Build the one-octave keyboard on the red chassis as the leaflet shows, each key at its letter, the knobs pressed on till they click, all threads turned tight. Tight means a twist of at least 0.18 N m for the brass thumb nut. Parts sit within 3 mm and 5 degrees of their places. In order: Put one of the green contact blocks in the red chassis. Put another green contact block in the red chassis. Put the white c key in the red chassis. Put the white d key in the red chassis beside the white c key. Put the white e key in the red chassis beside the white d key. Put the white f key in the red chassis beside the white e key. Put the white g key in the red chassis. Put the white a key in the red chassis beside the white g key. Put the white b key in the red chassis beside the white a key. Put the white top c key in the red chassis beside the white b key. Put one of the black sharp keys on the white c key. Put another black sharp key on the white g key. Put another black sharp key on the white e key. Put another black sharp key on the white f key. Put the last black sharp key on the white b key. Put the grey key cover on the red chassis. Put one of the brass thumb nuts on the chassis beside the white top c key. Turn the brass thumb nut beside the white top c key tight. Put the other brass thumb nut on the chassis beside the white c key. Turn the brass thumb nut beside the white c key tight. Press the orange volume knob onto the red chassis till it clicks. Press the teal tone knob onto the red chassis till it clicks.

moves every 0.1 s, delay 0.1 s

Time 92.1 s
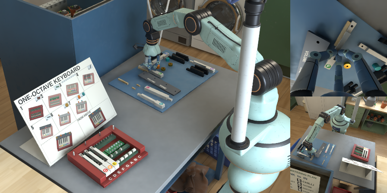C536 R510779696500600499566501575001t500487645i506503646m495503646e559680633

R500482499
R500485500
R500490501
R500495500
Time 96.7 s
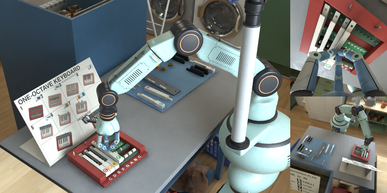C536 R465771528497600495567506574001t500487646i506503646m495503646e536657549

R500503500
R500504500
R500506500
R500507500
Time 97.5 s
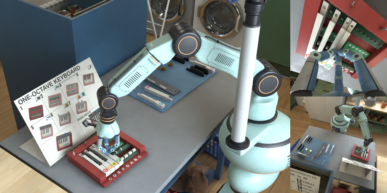C536 R465775528497600495567506574001t500487646i506503646m495503646e535659549

hold
hold
Rt500510495i487493490m514492490
Rt500504498i495498495m505497495
Rt500498500i505503499m494503499
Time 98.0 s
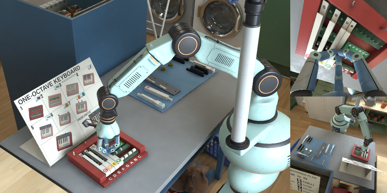C536 R465775528497600495567506574001t500487646i506503646m495503646e535659549

Rt500496501i509505501m490505501
Rm491505501
hold
R500499500
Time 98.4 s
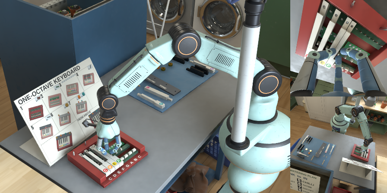C536 R465775528497600495567506574017t500483646i514508646m486508646e535659549

R500496500
R500492501
R500487501
R503487507t500496500i503502500m497502500
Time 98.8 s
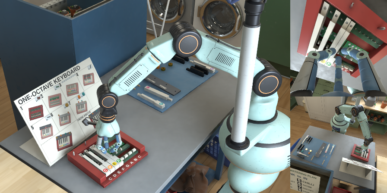C536 R465771528497600495567506574018t500483647i515508647m485508646e536657549

R507491516
R513495529
R518498541501500500500
R522500550
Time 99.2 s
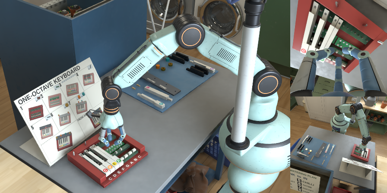C536 R470769540497600495567506574025t500479647i518510647m482510646e539651555

R524500554501499499500
R524500555
R524500555501500499500
R524500555
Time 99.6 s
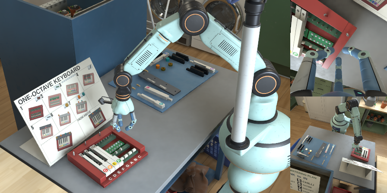C536 R481769563497600496566505575026t500479647i518510647m482510646e545644567

R524500554502500499500
R523500554502499499500
R524501554501499498500
R524500555
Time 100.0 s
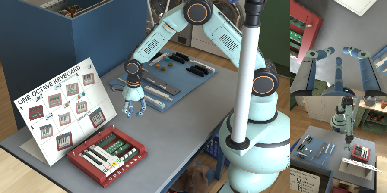C536 R491769587498600497566503575026t500479647i518510647m482510646e550641579

R524500555502500499500
R524500554
R523500554
R522502553501500499500
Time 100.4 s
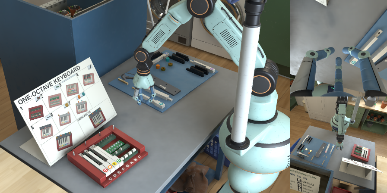C536 R502769611499600498566502575026t500479647i518510647m482510646e555639591

R521506549
R517512538501500499500
R510518524
R505518513
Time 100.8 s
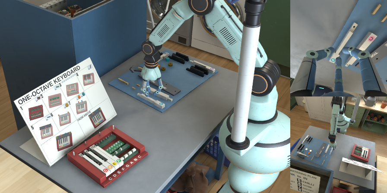C536 R509774627500600498566501575026t500479647i518510647m482510646e557643600

R502513505
R500507501501499500500
R500502499
hold
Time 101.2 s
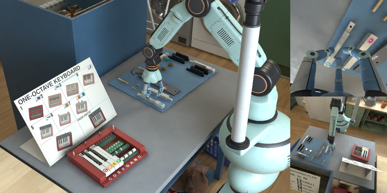C536 R509777629500600499565501576026t500479647i518510647m482510646e555645602

hold
hold
R500503500
R500506500500501500500
R500507500
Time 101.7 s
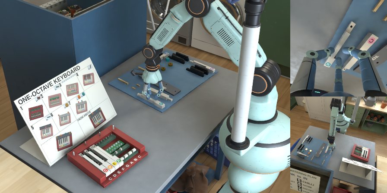C536 R509778628500600499566500576026t500479647i518510647m482510646e555646602

R500506500
hold
hold
Rt500505500i496498500m504498500
